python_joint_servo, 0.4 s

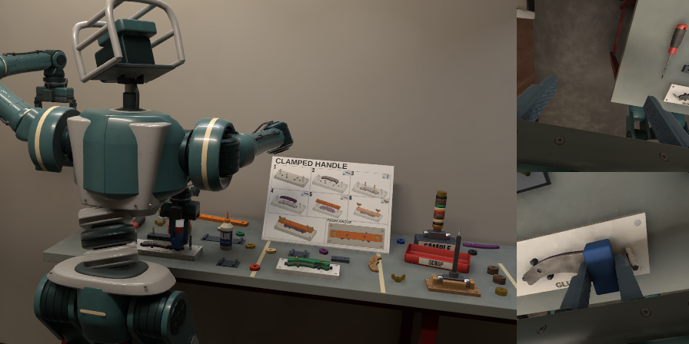R joints 94 19 -116 132 -106 68 -67, 255 -49 851, 1 2 -100, 4 -100 -2, 30. L joints -3 119 17 99 121 -97 16, 367 430 1156, 0 0 -100, 0 -100 0, 110. Torso joints 385. Base. Camera -1151 -572 1388, 96 20 -21, 21 -98 5
right.servo_j([1.637, 0.336, -2.031, 2.296, -1.845, 1.195, -1.177])
right.gripper.move(0.030)
left.servo_j([-0.057, 2.083, 0.301, 1.722, 2.117, -1.697, 0.282])
left.gripper.move(0.110)
torso.move(0.385)
base.move(0.000, 0.000, 0.000)

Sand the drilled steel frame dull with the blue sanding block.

right.servo_j([1.577, 0.077, -1.944, 2.079, -1.773, 1.233, -1.141])
right.gripper.move(0.021)
left.servo_j([-0.058, 2.081, 0.299, 1.724, 2.114, -1.695, 0.283])
torso.move(0.386)
